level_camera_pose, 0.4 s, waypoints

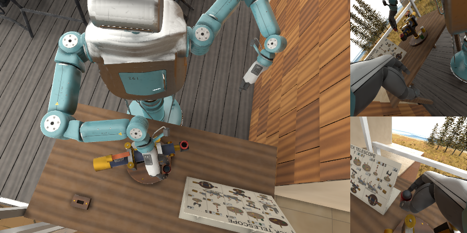R -13 870 98, 49 87 -6, -12 0 -99, 15, tips 15 26 124, 15 67 125, 7 45 63. L 344 898 489, 0 100 0, 56 0 83, 33, tips 15 -14 124, 15 -80 125, 6 -44 74. Base. Camera 1122, 2 94 34, 100 -2 0
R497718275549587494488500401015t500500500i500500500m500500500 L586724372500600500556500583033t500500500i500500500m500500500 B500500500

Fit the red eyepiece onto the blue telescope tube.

R512713294550587499499500400000t500513497i502488497 L586725372500600500556500583033
